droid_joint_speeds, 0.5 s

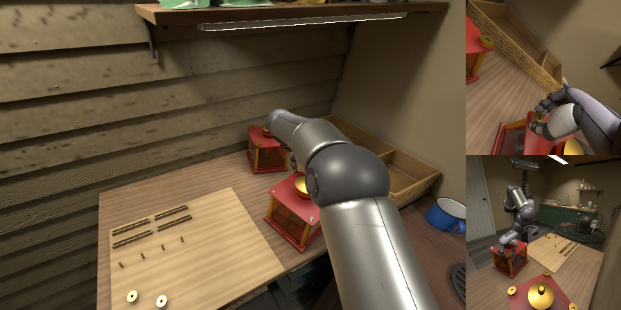R joints 124 -3 1 54 -39 -72 100, 626 -228 157, -1 -1 -100, 11 -99 1, 17, tips 14 23 104, 20 52 105, 5 54 106, -8 36 47. Torso joints 738. Base. Camera 139 -4 594, 79 -2 -61, -2 -100 0

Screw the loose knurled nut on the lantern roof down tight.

[0.48, 0.57, 0.24, 0.92, -0.60, 1.33, -1.34, 0.59, -0.005, -0.017, 0.001, 0.000, 0.017, 0.001, 0.002, 0.017, -0.001, 0.000, -0.004, 0.010, -0.001, 0.000, 0.000, 0.000]
